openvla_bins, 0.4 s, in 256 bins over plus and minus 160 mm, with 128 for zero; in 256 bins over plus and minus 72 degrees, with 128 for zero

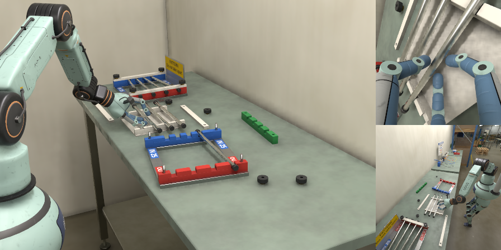R -164 -24 1711, 75 42 51, -53 85 7, 27, tips 0 -22 147, 19 10 146, -19 10 146. Base. Camera 623, -4 -93 -37

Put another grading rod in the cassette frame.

128 128 128 128 128 128 31 128 133 128 125 127 128 132 126 128 128 128 128
